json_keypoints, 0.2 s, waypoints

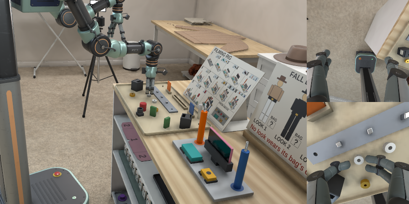R 535 -202 24, -1 -1 -100, -60 -80 1, 31, tips 0 -25 129, 12 24 131, -12 23 131. L 567 184 218, 0 0 -100, 0 -100 0, 126, tips 0 75 145, 12 -74 147, -12 -74 147. Base. Camera -387 -1374 643, 58 71 -41, 79 -60 8
{"right": {"points": [536.4, -201.0, 144.1, 550.7, -181.8, 23.7, 520.0, -222.3, 24.4], "thumb": [0.0, -24.6, 129.4], "index": [11.5, 23.5, 130.8], "middle": [-11.5, 23.3, 130.5]}, "left": {"points": [566.1, 184.2, 337.6, 566.7, 110.9, 217.7, 566.6, 257.0, 217.5], "thumb": [0.0, 75.1, 145.5], "index": [11.5, -74.1, 146.5], "middle": [-11.5, -74.1, 146.5]}, "base": [0.0, 0.0, 0.000]}

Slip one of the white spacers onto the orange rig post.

{"right": {"points": [535.6, -200.1, 130.9, 546.2, -186.8, 10.4, 522.1, -218.5, 11.4], "thumb": [0.0, -19.6, 129.4], "index": [11.5, 18.5, 130.8], "middle": [-11.5, 13.3, 130.5]}, "left": {"points": [566.4, 184.2, 337.5, 566.9, 111.1, 217.5, 566.8, 257.2, 217.5]}, "base": [-0.1, 0.0, 0.000]}
